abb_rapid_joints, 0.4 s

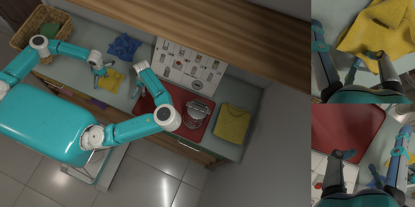R joints 108 80 -102 117 107 -75 -17, 410 -310 154, 1 0 -100, 34 94 0, 44, tips 0 -29 123, 92 0 112, 0 29 124, -93 0 111. L joints 84 20 -79 86 -98 83 -7, 431 -4 14, 0 0 -100, 2 -100 0, 13, tips 0 12 123, 96 0 108, 0 -14 124, -95 0 110. Torso joints 380. Base. Camera -44 -583 1330, 31 14 -94, 40 -92 0
T_ROB_R: MoveAbsJ [108.1,80.4,-101.8,117.4,106.9,-74.7,-17.3], vmax, fine, tool0;
T_ROB_R: g_MoveTo 44.5;
T_ROB_R: Set_thumb [0.0,-28.8,123.3];
T_ROB_R: Set_index [91.7,0.0,112.5];
T_ROB_R: Set_middle [0.0,29.0,123.6];
T_ROB_R: Set_ring [-93.2,0.0,111.3];
T_ROB_L: MoveAbsJ [83.6,20.2,-78.6,85.7,-97.5,82.9,-7.3], vmax, fine, tool0;
T_ROB_L: g_MoveTo 12.7;
T_ROB_L: Set_thumb [0.0,12.0,123.2];
T_ROB_L: Set_index [96.0,0.0,108.3];
T_ROB_L: Set_middle [0.0,-14.1,124.5];
T_ROB_L: Set_ring [-94.8,0.0,109.9];
Set_torso [379.7];
Set_base [0.0,0.0,0.0];

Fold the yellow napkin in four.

T_ROB_R: MoveAbsJ [108.0,80.4,-101.8,117.2,106.9,-74.7,-17.4], vmax, fine, tool0;
T_ROB_R: Set_thumb [0.0,-29.5,123.6];
T_ROB_R: Set_index [95.6,0.0,108.8];
T_ROB_R: Set_middle [0.0,28.8,123.6];
T_ROB_R: Set_ring [-95.4,0.0,109.0];
T_ROB_L: MoveAbsJ [83.6,19.1,-78.9,84.4,-97.5,83.0,-7.5], vmax, fine, tool0;
T_ROB_L: g_MoveTo 0.0;
T_ROB_L: Set_thumb [0.0,4.6,123.4];
T_ROB_L: Set_index [96.1,0.0,108.2];
T_ROB_L: Set_middle [0.0,-5.4,123.6];
T_ROB_L: Set_ring [-96.2,0.0,108.6];
